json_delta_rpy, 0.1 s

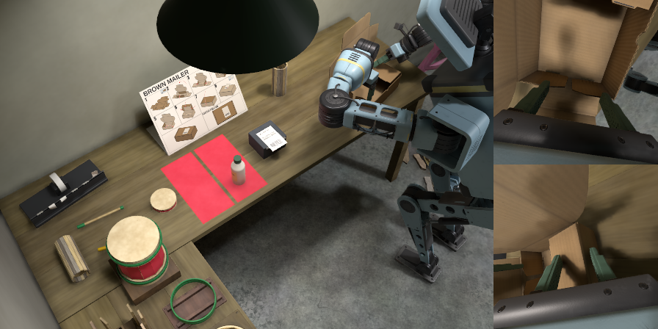R 521 -103 82, 54 39 -74, 2 -89 -45, 49. L 484 84 85, 0 -1 -100, -100 -2 0, 88. Base. Camera -199 1354 1531, 42 -41 -81, -73 -69 -3

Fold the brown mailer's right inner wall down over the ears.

{"right": {"position": {"x": 0.4, "y": 1.7, "z": -4.1}, "rotation": {"roll": -3.6, "pitch": -0.3, "yaw": -0.1}, "grip": 0.44}}
